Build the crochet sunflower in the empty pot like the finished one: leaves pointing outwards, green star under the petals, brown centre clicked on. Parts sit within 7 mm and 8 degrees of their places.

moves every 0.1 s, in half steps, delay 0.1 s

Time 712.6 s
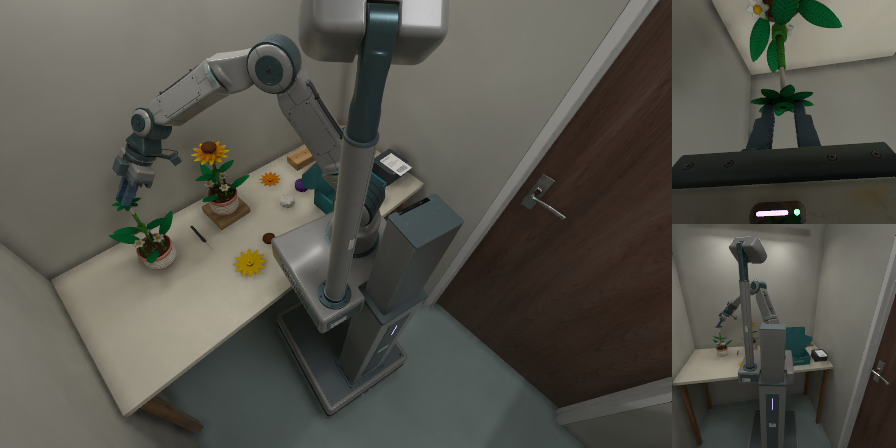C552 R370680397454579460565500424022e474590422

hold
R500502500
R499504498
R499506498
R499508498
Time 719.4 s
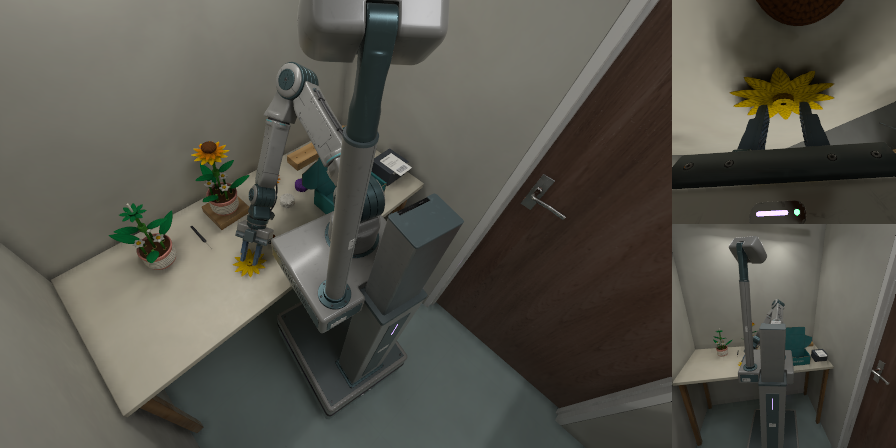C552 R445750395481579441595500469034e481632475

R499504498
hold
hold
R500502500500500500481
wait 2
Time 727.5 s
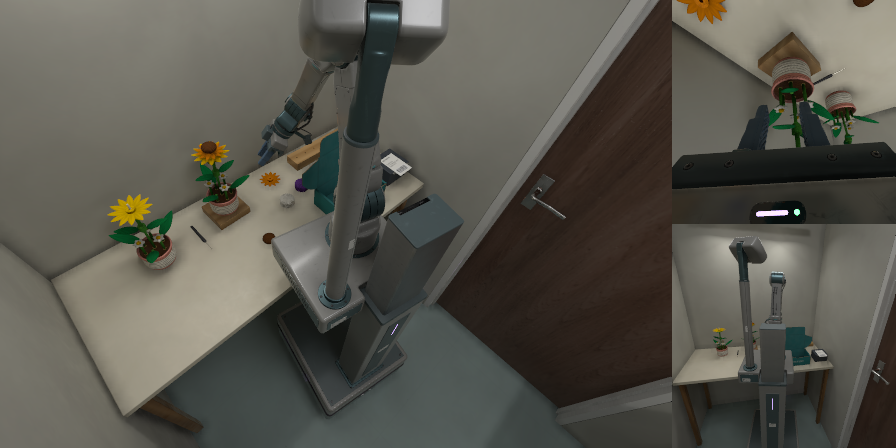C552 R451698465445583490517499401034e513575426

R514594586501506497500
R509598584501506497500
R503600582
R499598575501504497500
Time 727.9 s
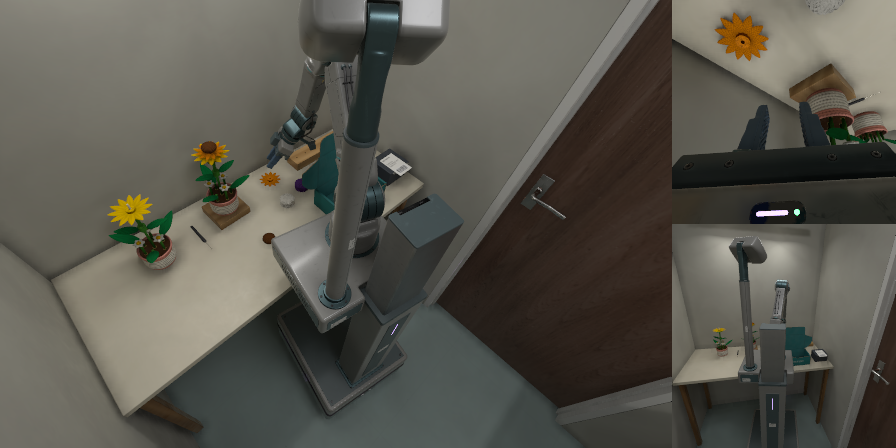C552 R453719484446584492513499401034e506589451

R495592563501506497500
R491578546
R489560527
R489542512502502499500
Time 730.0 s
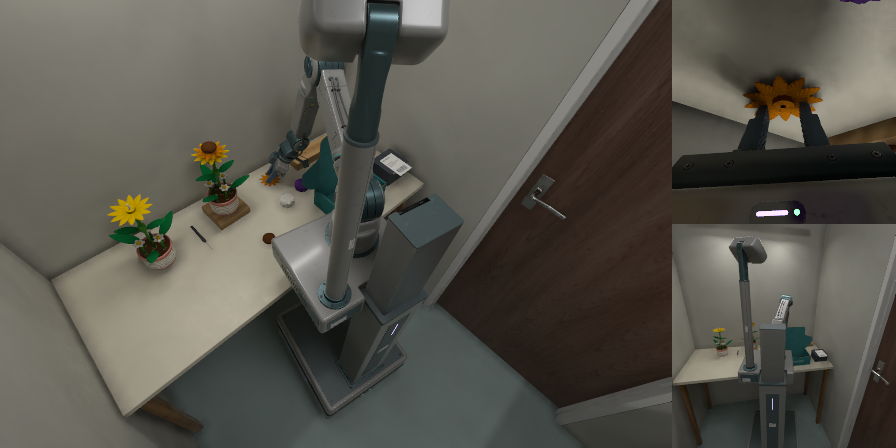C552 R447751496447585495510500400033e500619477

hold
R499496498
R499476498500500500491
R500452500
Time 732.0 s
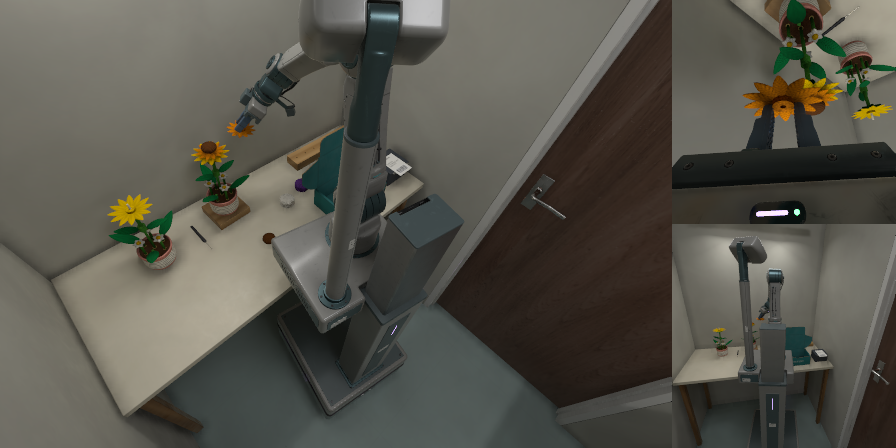C552 R434664463439579496506500400022e519571410

R424476406501482496500
R420494405500480494500
R417508409501478491500
R414518412502478493500
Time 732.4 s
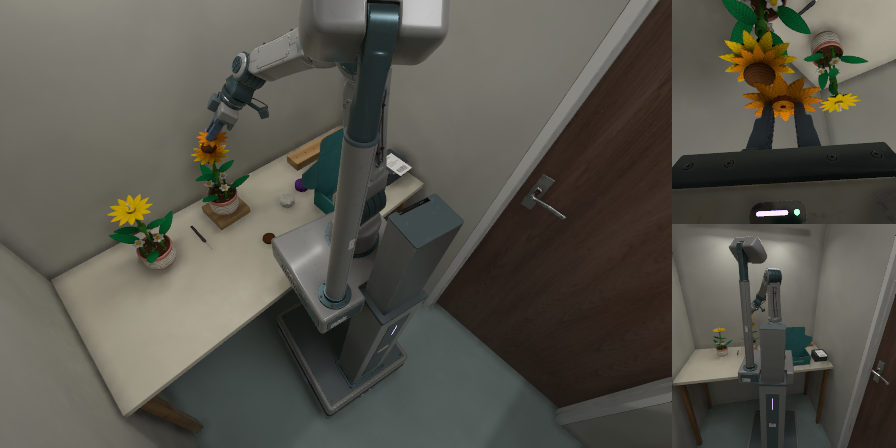C552 R418659442444582489520500402022e518571406

R412524412500482494500
R412526414501484496500
R411526417503486497500
R409526418501490497500
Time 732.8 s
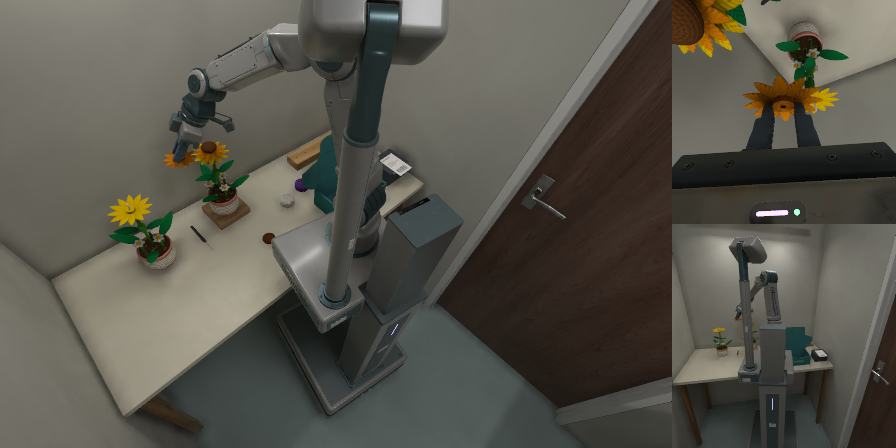C552 R399664423450585482533500406022e506574412

R409526418499492498500
R410526419500494500500
R417524428501496502500
R429526436
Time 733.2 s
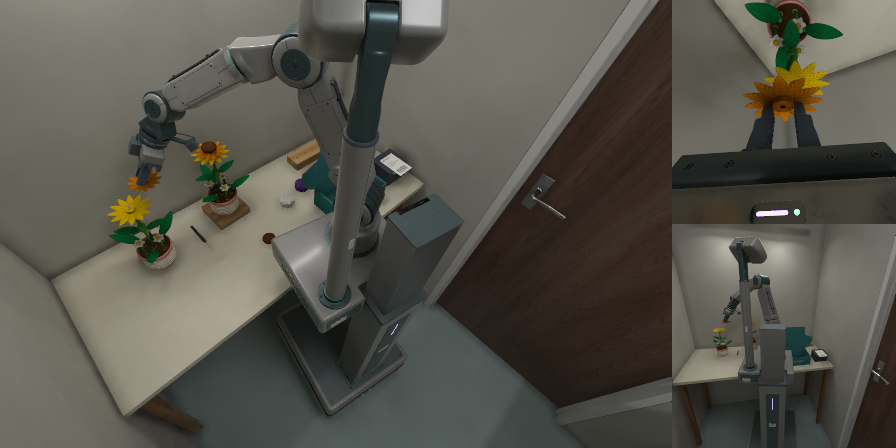C552 R379670406452585480539500408022e488580413

R450526456
R470528475
R488528489499498503500
R497524499
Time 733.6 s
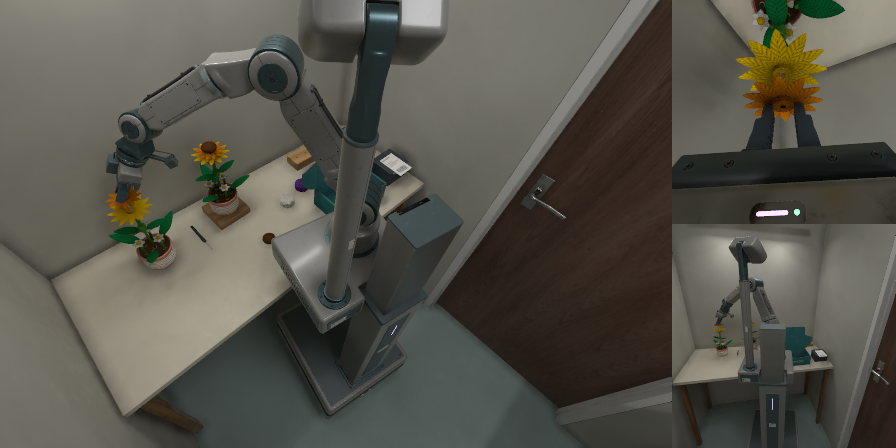C552 R370676397452585479539500408022e477586410

R501514502500500500500
hold
hold
hold
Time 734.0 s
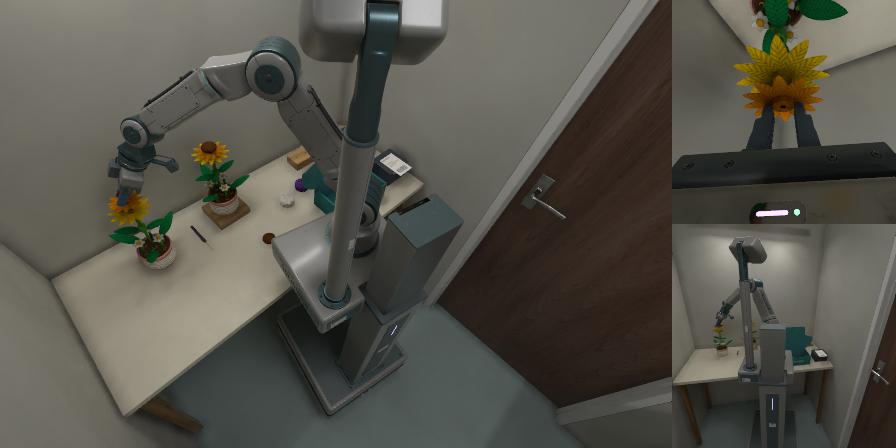C552 R369679397451585479540500408022e475587411

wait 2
R502504499
R499506498
R499508498
R500508500
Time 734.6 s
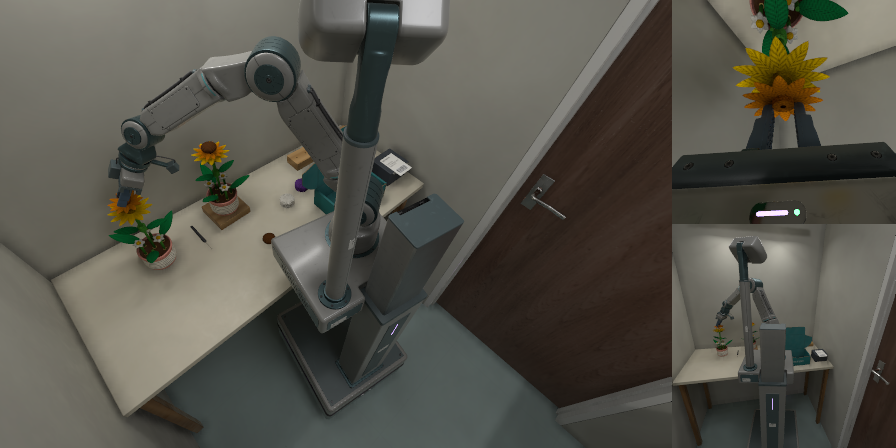C552 R369680397451585479540500408022e475587411

R503508501
R503508501
R500506500
hold
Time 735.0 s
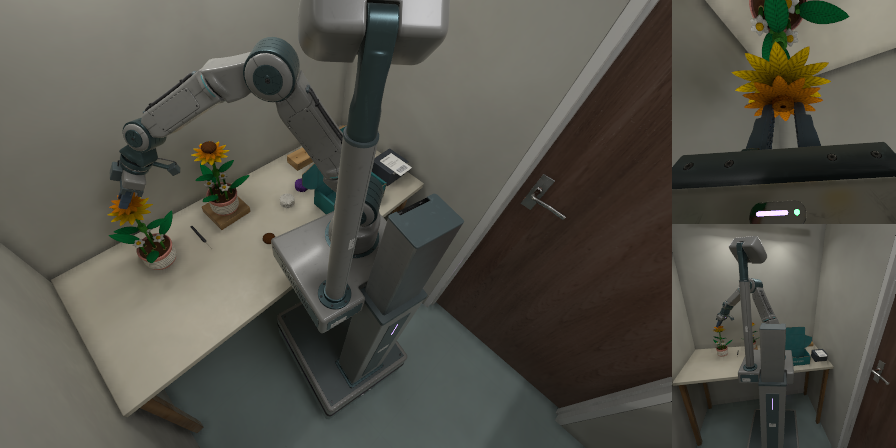C552 R370682397451585479540500408022e474587411

hold
hold
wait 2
R500512500
R500524500
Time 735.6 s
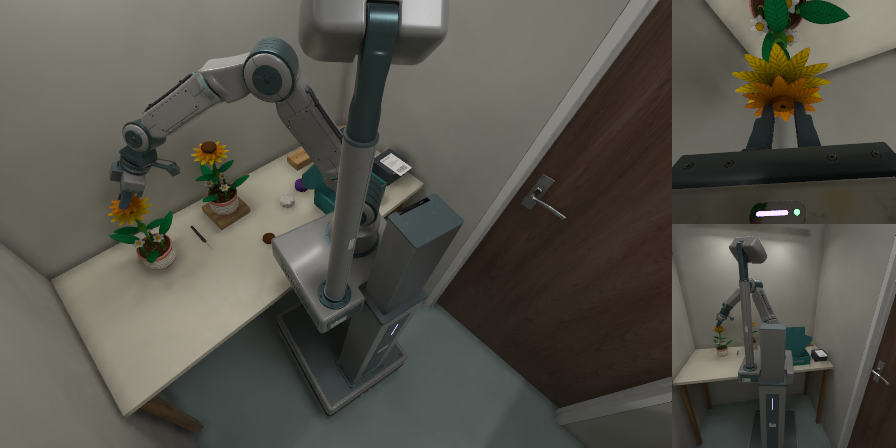C552 R369682397451585479540500408022e474587411

R500524500
R501514502
hold
R502504499
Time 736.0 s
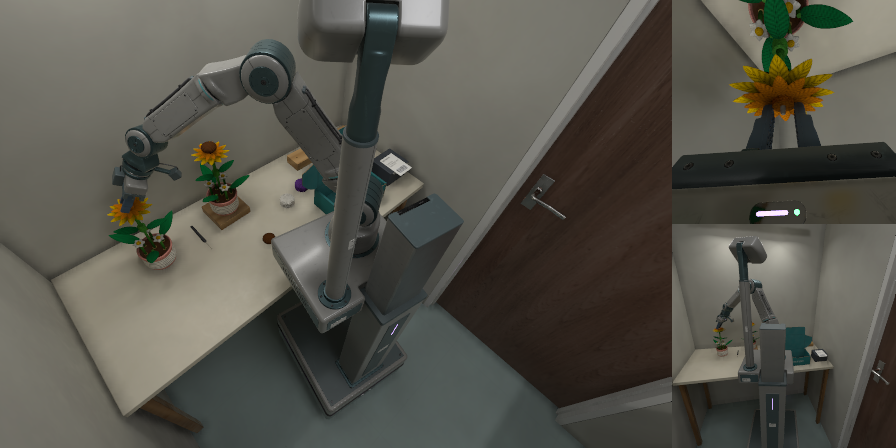C552 R369686397451585479540500408022e473589412

hold
hold
hold
hold
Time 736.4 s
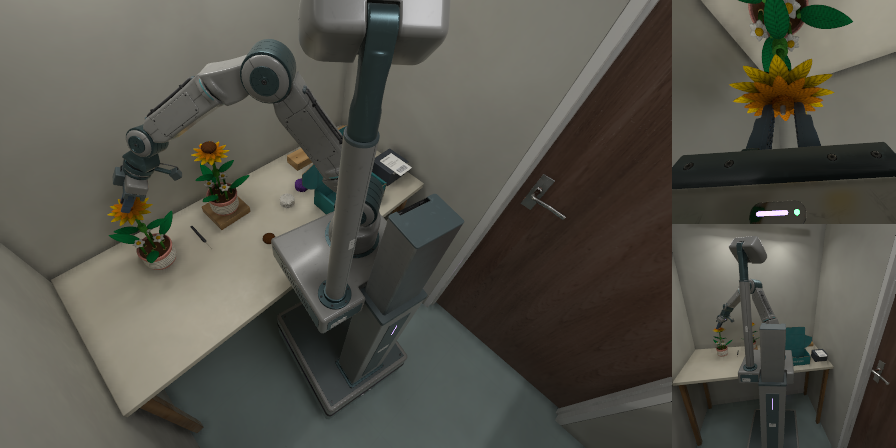C552 R369686397451585479540500408022e473589412

hold
hold
hold
hold
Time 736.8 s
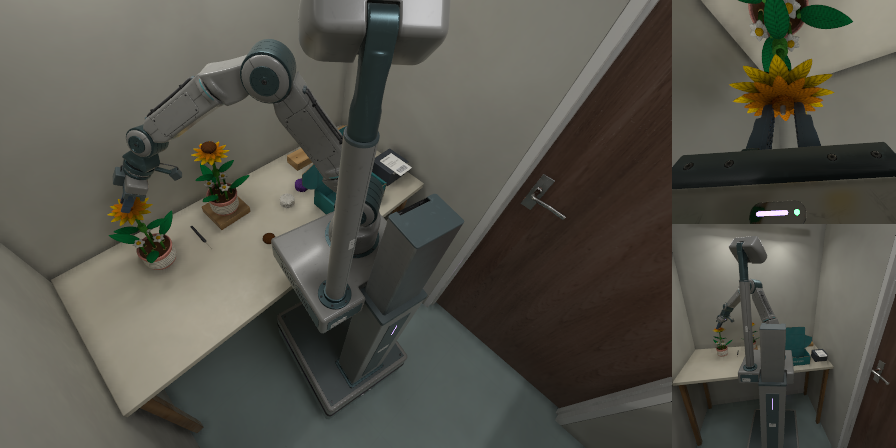C552 R369686397451585479540500408022e473589412

hold
hold
hold
hold
hold
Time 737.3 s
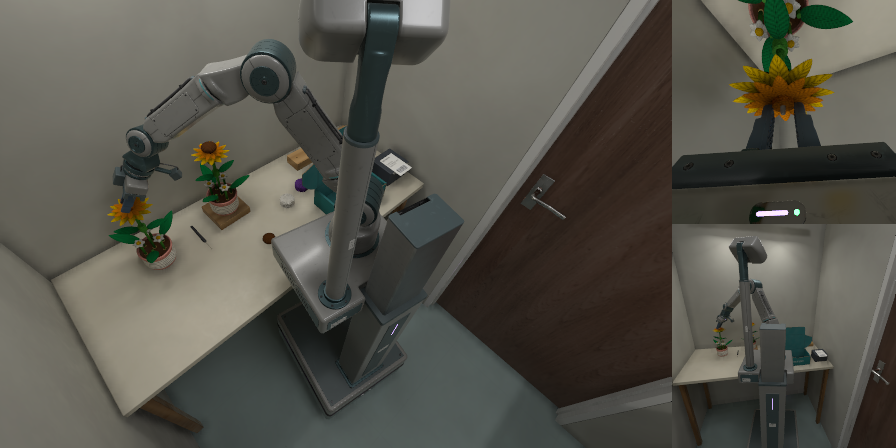C552 R369686397451585479540500408022e473589412

hold
hold
hold
hold
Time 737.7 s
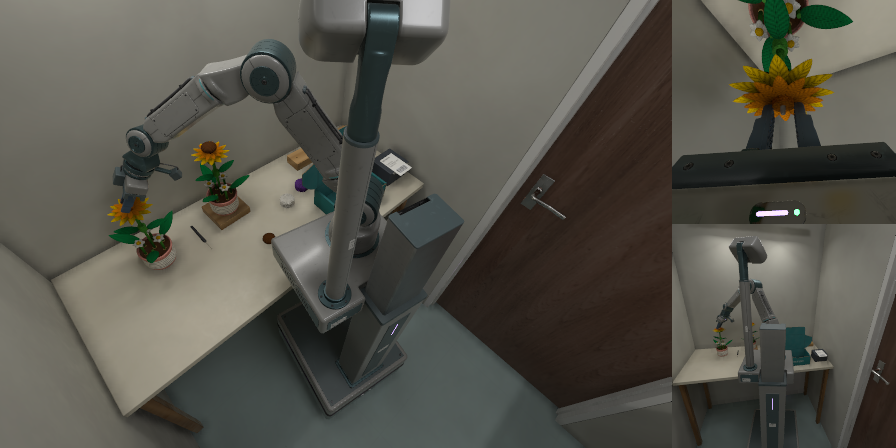C552 R369686397451585479540500408022e473589412

hold
hold
hold
hold
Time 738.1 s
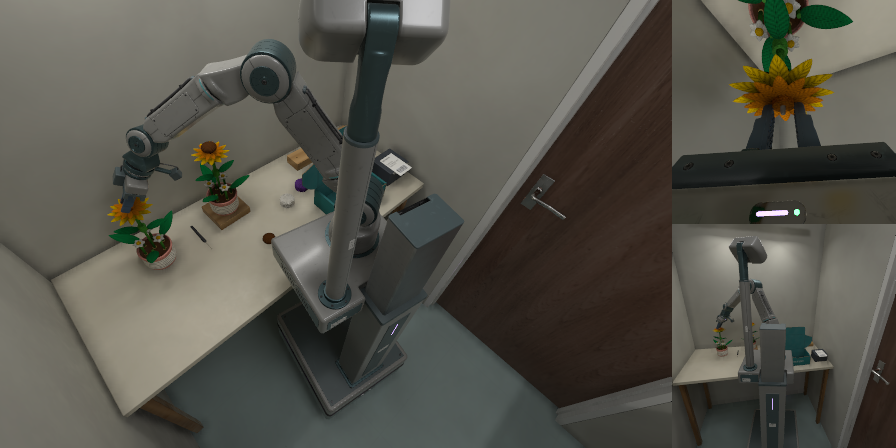C552 R369686397451585479540500408022e473589412

hold
hold
hold
hold
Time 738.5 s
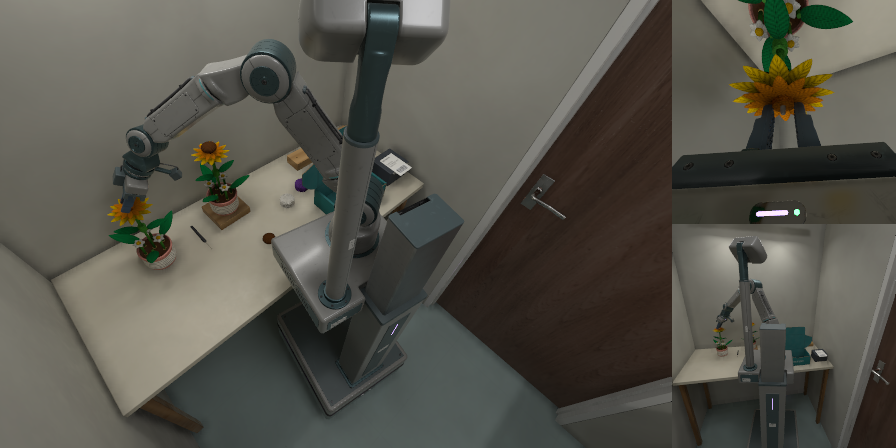C552 R369686397451585479540500408022e473589412

hold
hold
hold
hold
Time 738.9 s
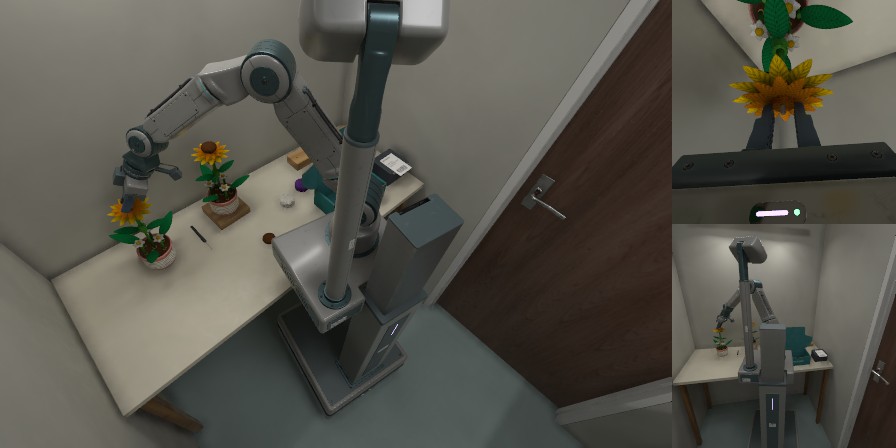C552 R369686397451585479540500408022e473589412

hold
hold
hold
hold
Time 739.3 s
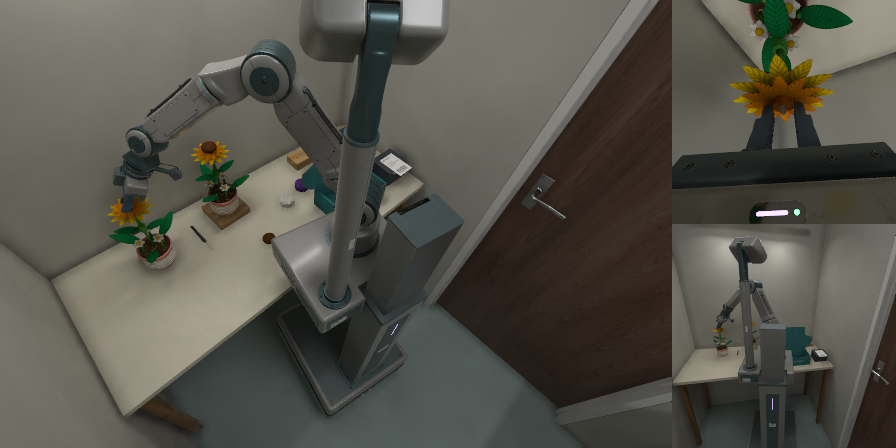C552 R369686397451585479540500408022e473589412

hold
hold
hold
hold
hold
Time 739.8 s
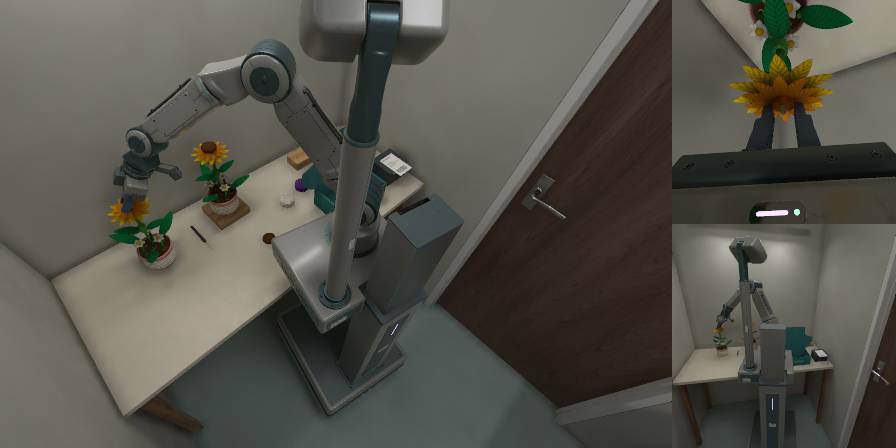C552 R369686397451585479540500408022e473589412

hold
hold
hold
hold
hold
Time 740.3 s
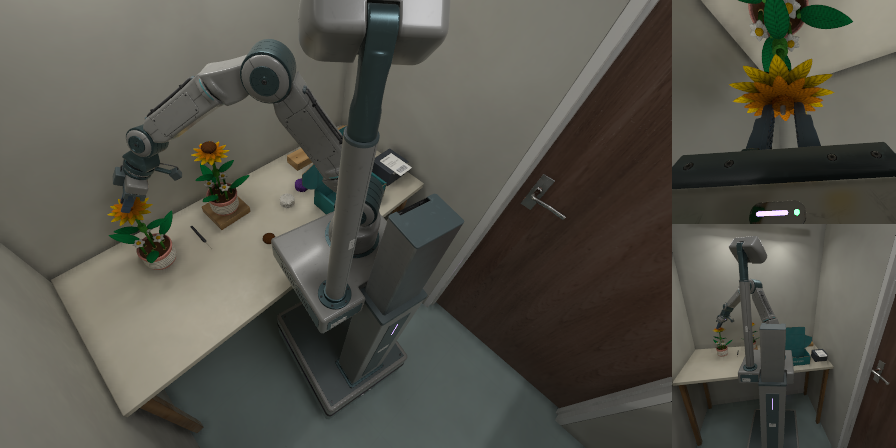C552 R369686397451585479540500408022e473589412

hold
R500500500
R500496500500496500500
R500496500500490500500
R502496499500482500500
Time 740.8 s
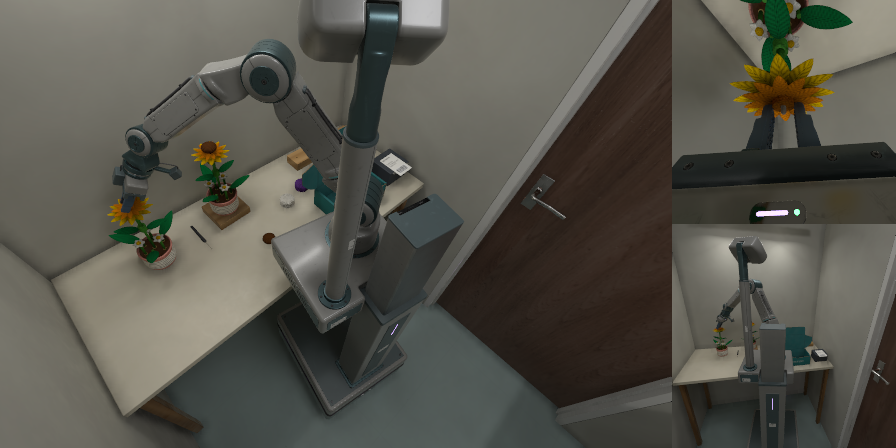C552 R369685397452585478541500409022e473589412

R501498497500478500500
R501500497500476500500
R502502499499476498500
R502500499498478501500
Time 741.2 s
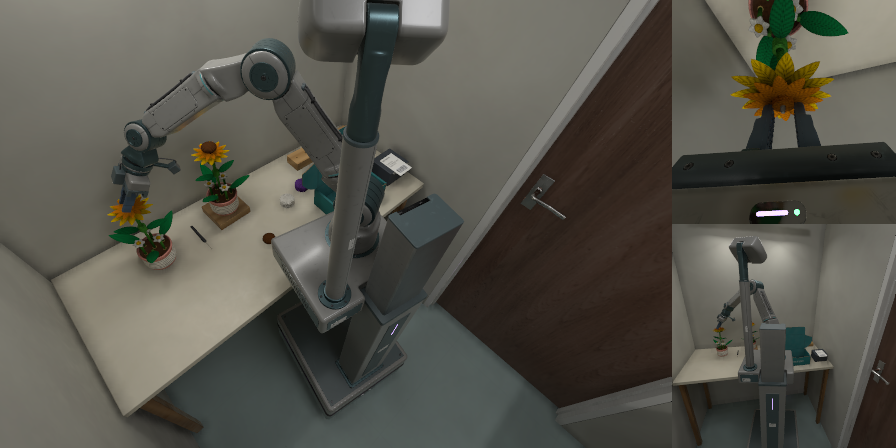C552 R370685396456585471556501417022e472590417

R502504499498486501500
R500506500
R500504500
hold
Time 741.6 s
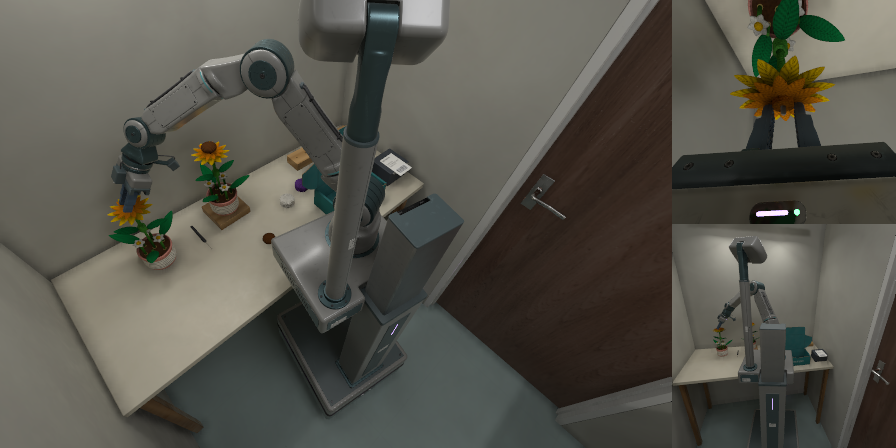C552 R370685396458585466563500422022e471592421

hold
hold
hold
hold
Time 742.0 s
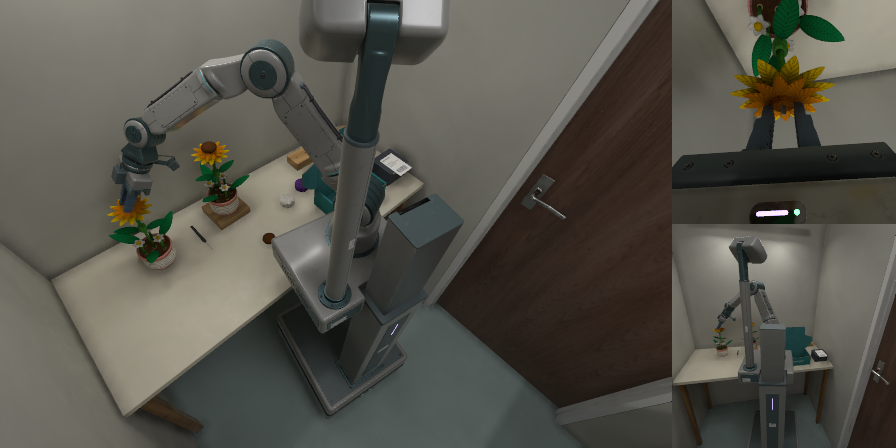C552 R370685396458584466563500422022e471592421

hold
hold
hold
hold
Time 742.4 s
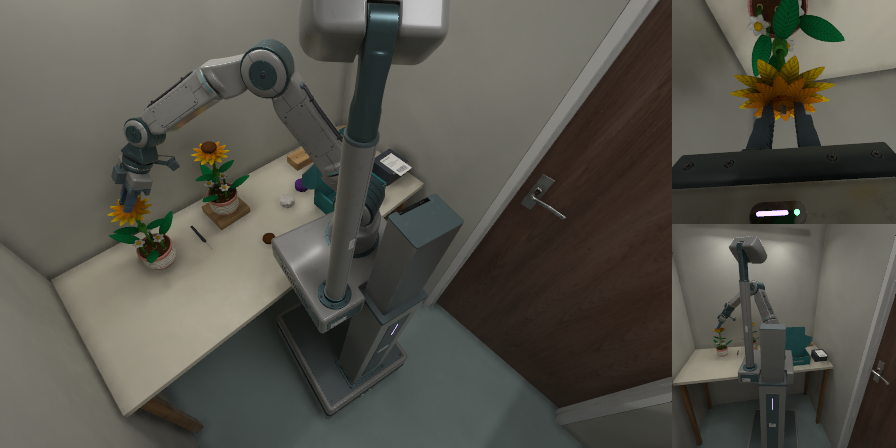C552 R370685396458584466563500422022e471592421

hold
hold
hold
hold
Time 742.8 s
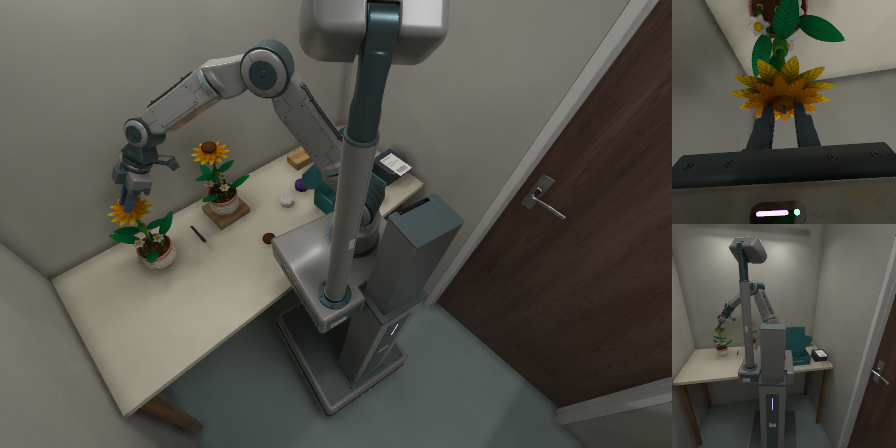C552 R370685396458584466563500422022e471592421

hold
hold
hold
hold
hold
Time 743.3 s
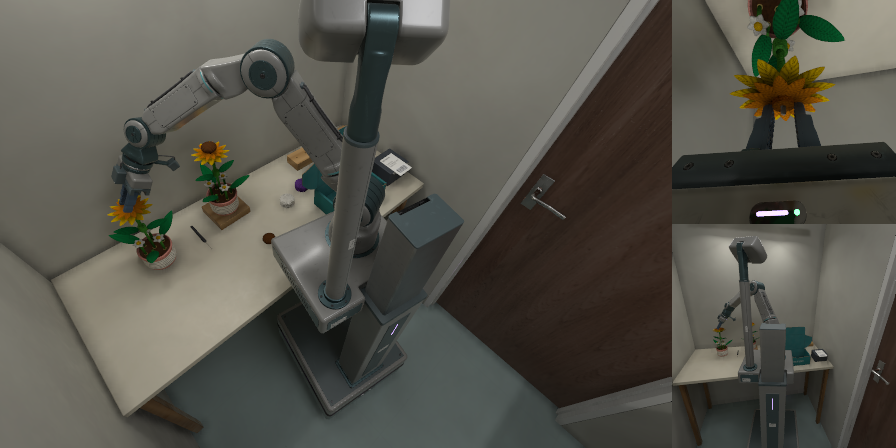C552 R370685396458584466563500422022e471592421

hold
hold
hold
hold
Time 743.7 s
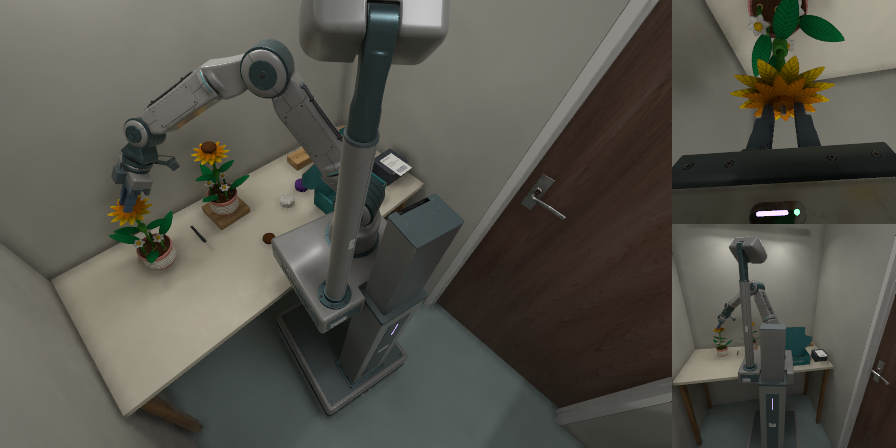C552 R370685396458584466563500422022e471592421

hold
R500502500502500499512
hold
hold
hold
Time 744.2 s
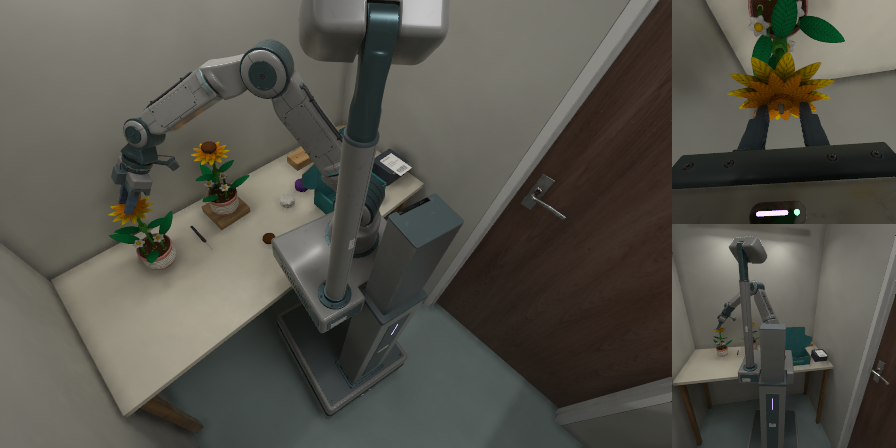C552 R370686396459585467563500422034e471592420

R501498502
R506482506
R515464512
R522452514
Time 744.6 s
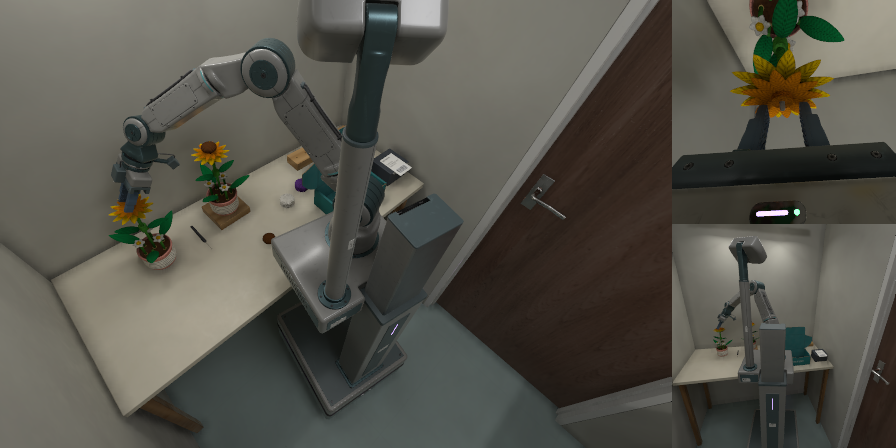C552 R371683397459585467563500422034e472591420

R527452516500498500500
R551470518499490498500e546476516
R582492522501484497500e556474520
R604510525501480497500e564470518
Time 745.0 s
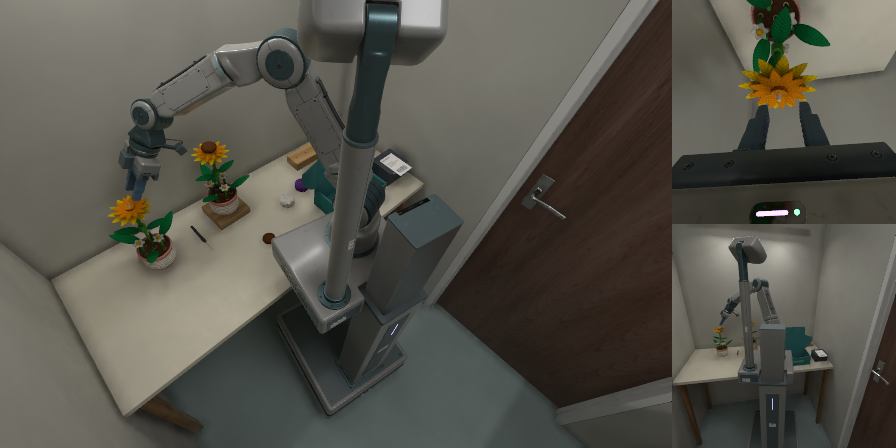C552 R380675401461585465566500425034e480586421

R613522519501480497500e566472513
R615532519500482500500
R612540517498482501500
R610550516496484501500
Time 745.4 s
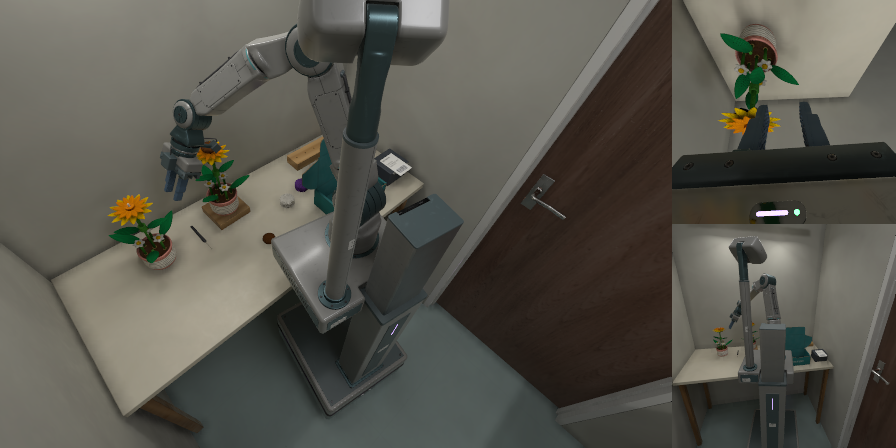C552 R404681405466585461576501435034e494580424

R605558516494486502500
R600564518493488505500
R595570517493486505500
R588578522494484502500
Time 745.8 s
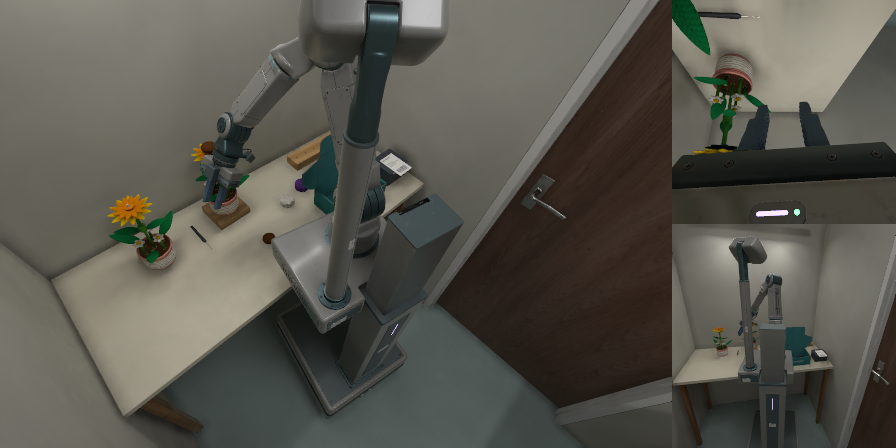C552 R426693409467583454582501443034e503579429

R583584526496484501500e505540592
R576588530498484501500
R571592534502482499500
R567596538505480496500
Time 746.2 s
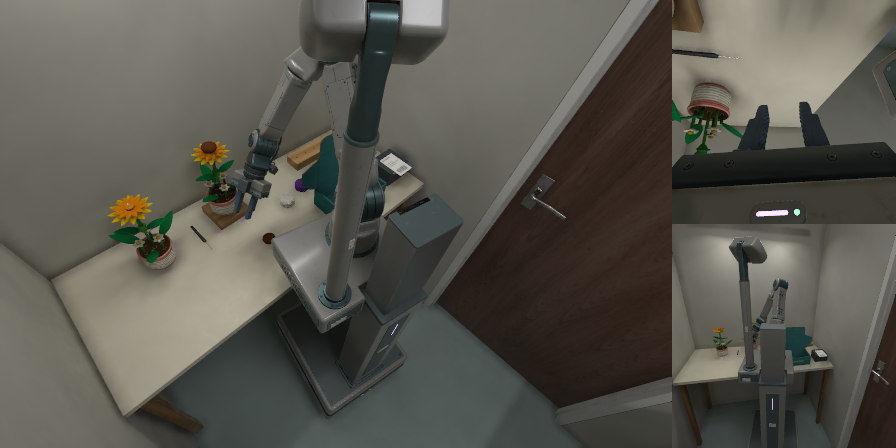C552 R443712415472581449588501453034e505587448

R563596539507478495500
R553588536507478495500
R542578530508482497500
R525564517506486498500
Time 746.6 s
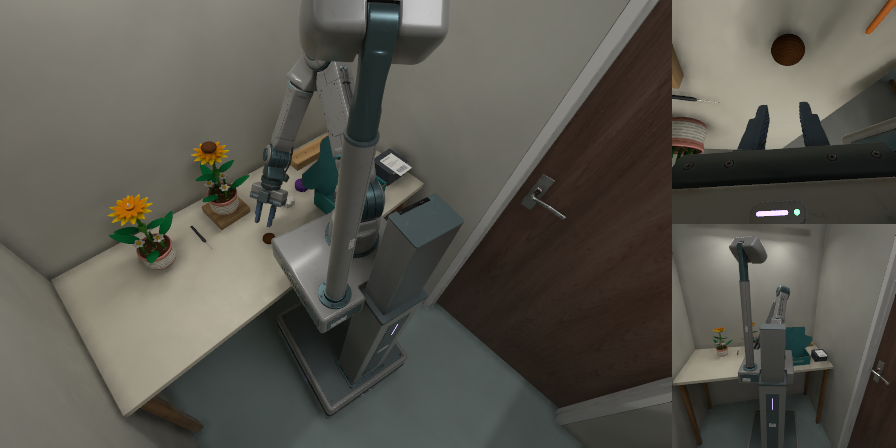C552 R456732422482584448595500467034e501600463

R513548506504492499500
R504534499502496499500
R501524496
R499514498
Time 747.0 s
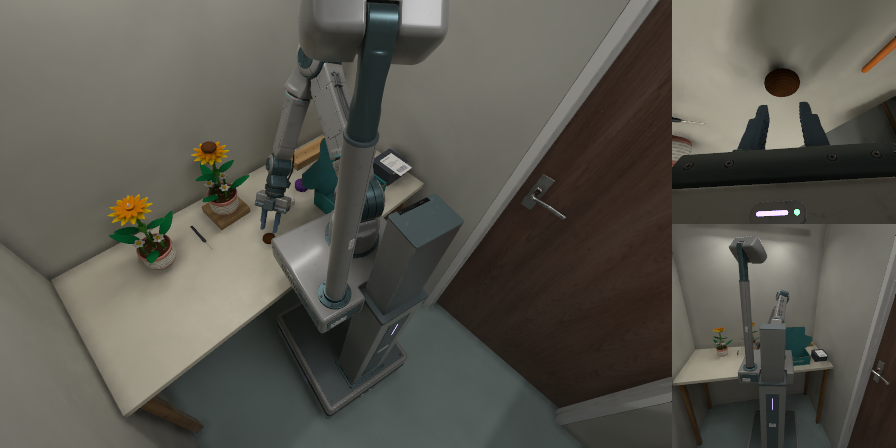C552 R458741423485585449596500473034e496609469

hold
hold
hold
R499510496500500500524
R497522492
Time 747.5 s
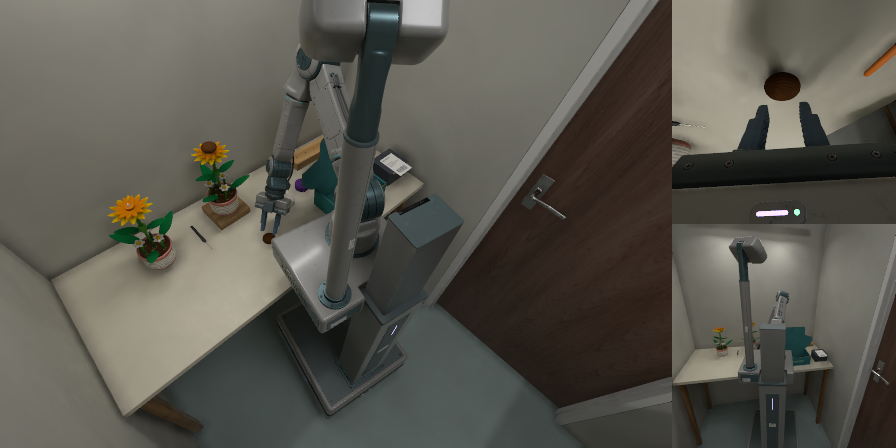C552 R458742423485585449596500473034e495611470

R497528492
R497526492
R497526492
R497524492
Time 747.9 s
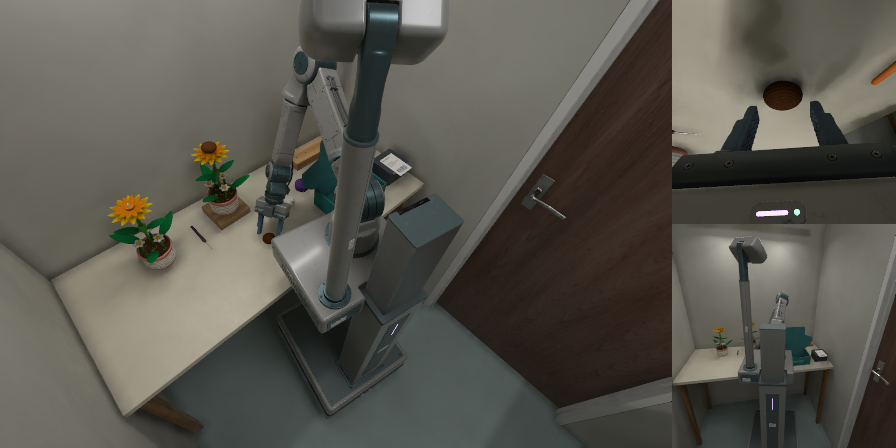C552 R458748422485585449596500472058e493617473

R498516494
hold
hold
hold
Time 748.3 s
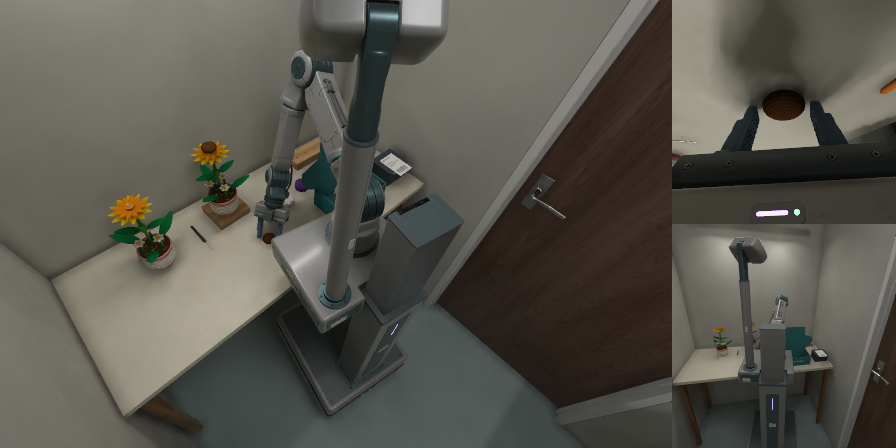C552 R457751421485585449596500473058e491621475

R500500500500500500479
hold
hold
hold
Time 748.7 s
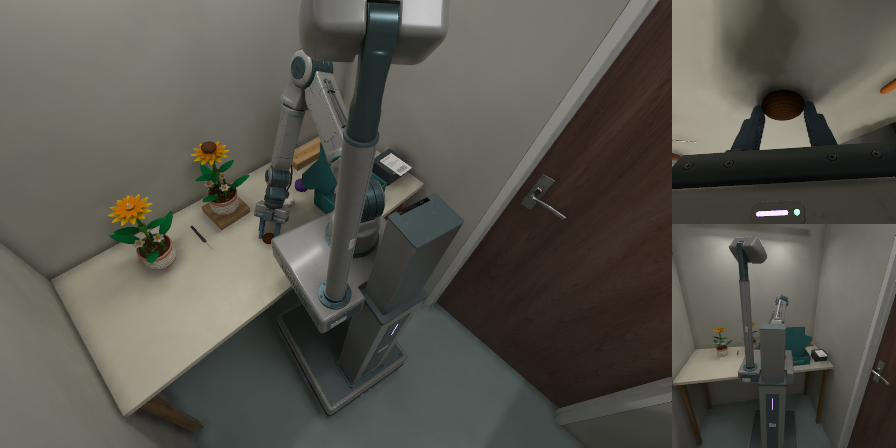C552 R457751421485585449596500473044e491620475

R500486500
R500464500500502500500
R492444490502506499490
R481434471504510499500
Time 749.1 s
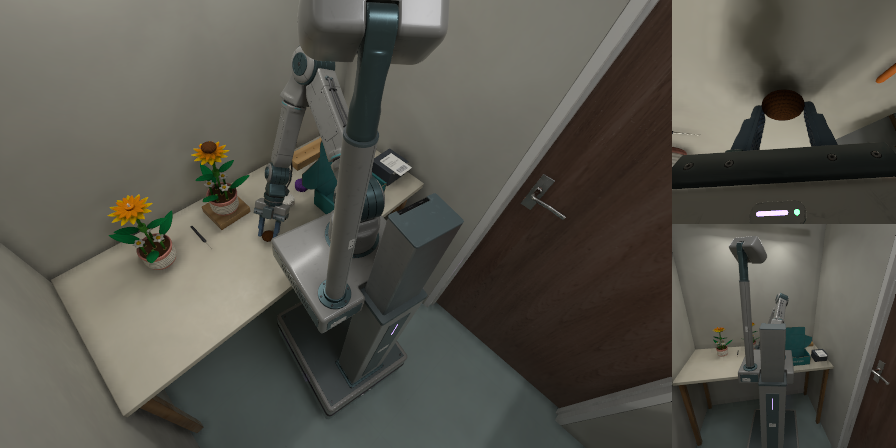C552 R457746420485585449596500471044e492617473

R464424453504514499500
R449416446504518499500
R437410448504520499500
R426412454504522499500
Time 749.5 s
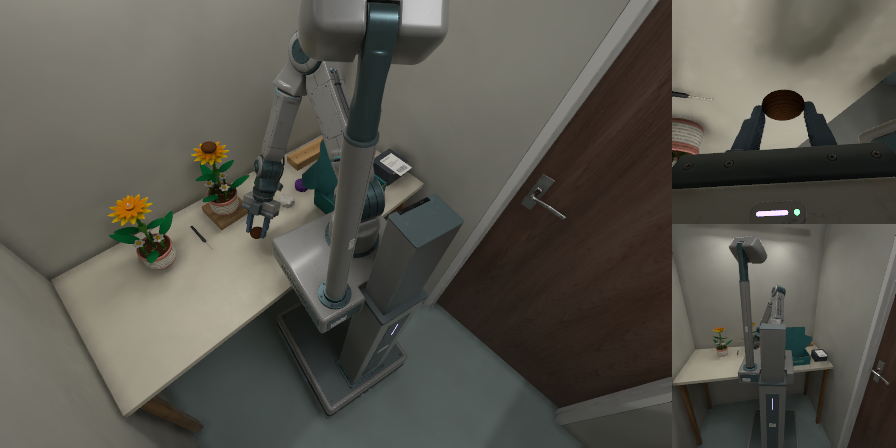C552 R448729411480587454592500461044e493601460

R413414465502524499500
R405418477500526500500
R400420489498528501500
R399424496499528503500
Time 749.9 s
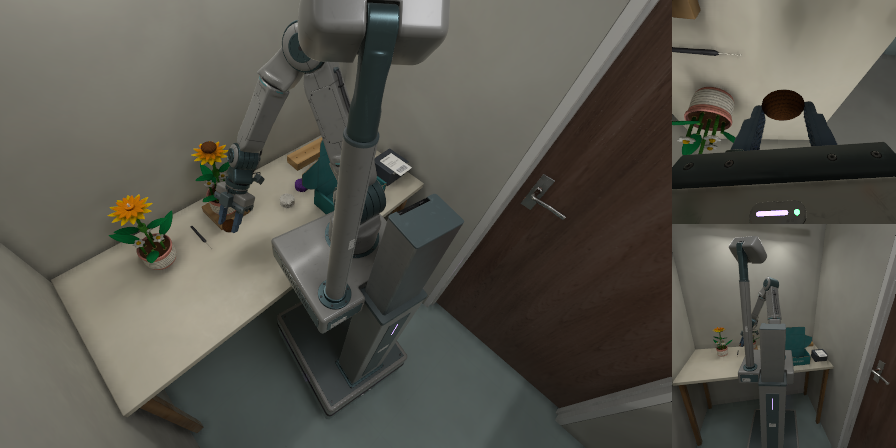C552 R430711404473588460583500444044e491586437

R396424501499528503500
R395424503499528503500
R394424501497530503500
R397424498497530503500
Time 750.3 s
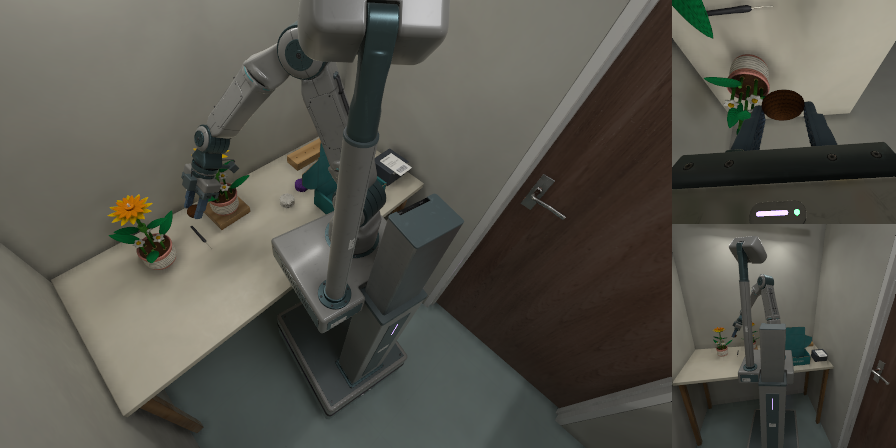C552 R407694404464587466570500428044e490581423

R404428498497530503500
R409434496499528504500
R423450493499524504500
R440470492499518503500
